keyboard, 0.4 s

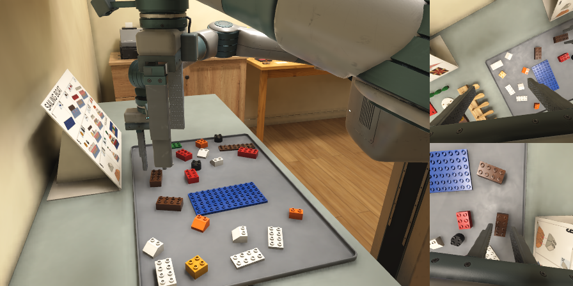R -172 437 789, 0 100 0, -100 0 -9, 43. L -69 204 456, 0 100 0, 4 0 100, 128. Camera 1295, 0 42 91, 100 0 0

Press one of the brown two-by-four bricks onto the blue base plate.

R> a1
